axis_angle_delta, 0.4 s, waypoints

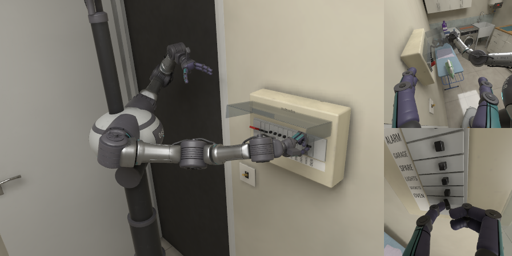R 583 -121 1383, 80 54 -25, 20 14 97, 4, tips 0 -8 99, 8 7 71, -8 7 71. L 253 143 1543, 52 -75 -41, -85 -50 -17, 83, tips 0 50 96, 8 -49 97, -8 -49 97. Camera 377 -1007 1847, -13 91 -40, 99 10 -9

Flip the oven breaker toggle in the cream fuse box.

right position: -0.2 -0.1 -0.1; rotation: 0.31 -0.91 -0.29 0.1; gripper: 0.0; thumb: 0.0 1.6 -0.8; index: 0.0 0.1 0.0; middle: 0.0 0.1 0.0
left position: 0.0 0.1 0.0
